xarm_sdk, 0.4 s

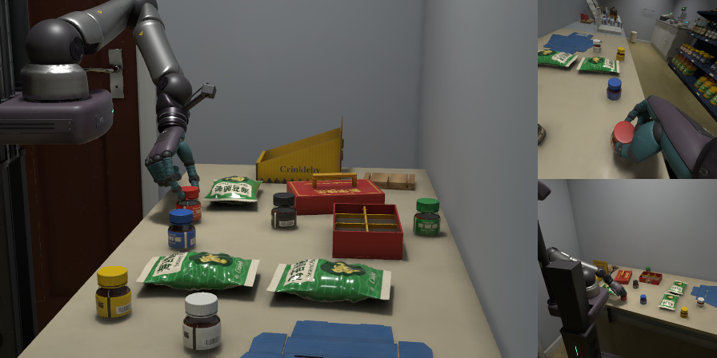R 335 -117 67, 38 -22 -90, -50 -87 0, 24, tips 15 18 124, 16 69 125, 6 44 71, -10 40 64, -21 39 57. Base. Camera 472 -1602 458, 2 97 -24, 100 -2 0
arm.set_servo_cartesian([335.3, -116.9, 67.0, 179.9, -26.5, -29.9])
arm.set_gripper_position(209)
arm.move_thumb(14.9, 18.2, 124.4)
arm.move_index(15.5, 69.5, 125.4)
arm.move_middle(6.3, 44.0, 71.3)
arm.move_ring(-9.5, 40.3, 63.6)
arm.move_little(-20.9, 39.3, 57.3)
base.move(0.0, 0.0, 0.0)

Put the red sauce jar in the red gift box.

arm.set_servo_cartesian([358.5, -129.9, 130.5, 179.8, -26.5, -25.5])
arm.set_gripper_position(79)
arm.move_thumb(16.1, 33.3, 121.5)
arm.move_index(16.4, 54.9, 121.5)
arm.move_middle(6.4, 44.0, 66.3)
arm.move_ring(-9.5, 40.3, 60.0)
arm.move_little(-20.6, 39.8, 53.6)
base.move(0.0, -0.2, 0.0)
